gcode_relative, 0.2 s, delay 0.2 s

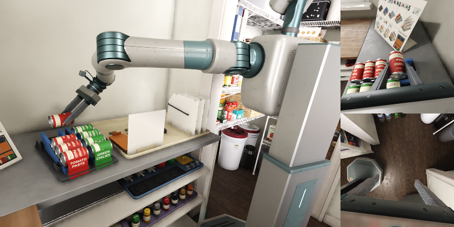R 278 -497 143, 0 0 -100, 0 -100 0, 128. L 374 839 158, -21 68 -70, 92 38 9, 53. Base. Camera -527 752 467, 87 -40 -29, -39 -92 10

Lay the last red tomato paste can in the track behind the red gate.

T1 G91 G1 X0.3 Y0.1 Z-0.1
T2 G91 G1 X0.1 Y1.0 Z-8.5 A0.1 B-0.3 C0.0 S43.2
